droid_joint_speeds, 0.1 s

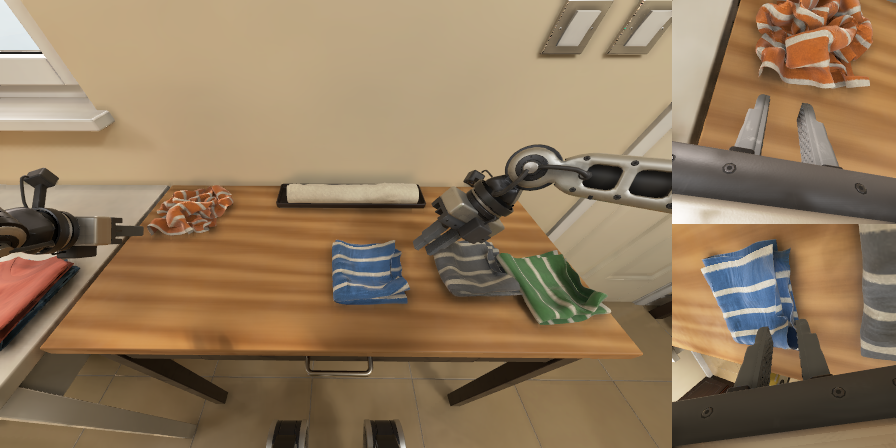R joints 93 62 -106 108 -68 55 36, 418 -179 892, 1 51 -86, 0 -86 -51, 24. L joints 98 93 -116 114 -123 36 37, 456 437 894, 68 0 -74, 0 -100 0, 29. Torso joints 385. Base. Head 0 46. Camera 121 0 1259, 70 0 -72, 0 -100 0

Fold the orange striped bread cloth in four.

[0.00, 0.00, 0.00, 0.00, 0.00, 0.00, -0.01, 0.78, -0.15, -0.07, -0.14, -0.26, -0.21, -0.52, 0.06, 0.77, 0.000, 0.000, 0.000, 0.00, 0.00, 0.00]
